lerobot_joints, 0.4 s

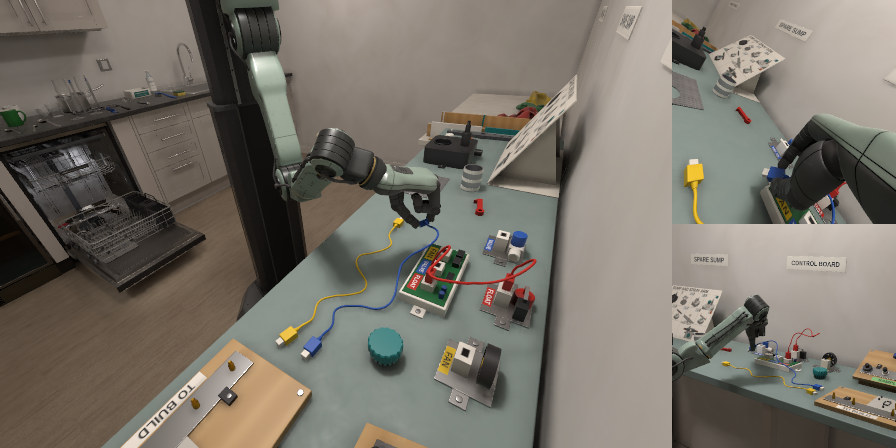R joints 8 21 106 52 -96 -50, 627 114 87, 18 29 -94, 42 84 34, 6, tips 20 37 148, 21 71 150, 8 54 75, -14 52 68. Torso joints 612. Base. Camera 1008 -336 459, -72 42 -56, 54 84 -6
{"j1.pos": 7.9, "j2.pos": 21.5, "j3.pos": 106.5, "j4.pos": 52.3, "j5.pos": -96.2, "j6.pos": -49.8, "grip.pos": 5, "thumb_x.pos": 20.3, "thumb_y.pos": 37.2, "thumb_z.pos": 147.8, "index_x.pos": 21.3, "index_y.pos": 71.2, "index_z.pos": 149.8, "middle_x.pos": 8.3, "middle_y.pos": 54.0, "middle_z.pos": 75.5, "ring_x.pos": -13.5, "ring_y.pos": 52.1, "ring_z.pos": 67.5, "t1.pos": 611.5, "forward.pos": 0.0, "left.pos": 0.0, "turn_left.pos": 0.0}

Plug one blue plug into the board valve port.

{"j1.pos": 9.3, "j2.pos": 23.6, "j3.pos": 104.4, "j4.pos": 54.5, "j5.pos": -97.0, "j6.pos": -68.3, "grip.pos": 0, "thumb_x.pos": 21.5, "thumb_y.pos": 47.3, "thumb_z.pos": 145.9, "index_x.pos": 22.3, "index_y.pos": 61.4, "index_z.pos": 147.0, "middle_x.pos": 8.3, "middle_y.pos": 54.0, "middle_z.pos": 75.4, "ring_x.pos": -13.5, "ring_y.pos": 52.1, "ring_z.pos": 67.6, "t1.pos": 611.5, "forward.pos": 0.0, "left.pos": 0.0, "turn_left.pos": 0.0}
